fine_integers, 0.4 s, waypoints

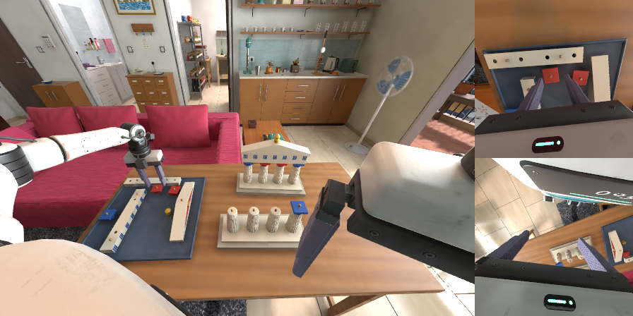R 248 -60 374, 0 0 -100, 1 100 0, 128. L 404 601 67, 0 -1 -100, 57 -82 0, 56. Base. Camera 146 42 593, 69 38 -61, 48 -88 0
24790,-6031,37365,-137,-31395,8,12800,40401,60084,6654,29955,9316,-92,5589,0,0,0

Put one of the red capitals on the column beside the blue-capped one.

24780,-6031,37354,-137,-31391,16,12800,40292,60911,5749,30016,9335,-47,5589,-3,3,4
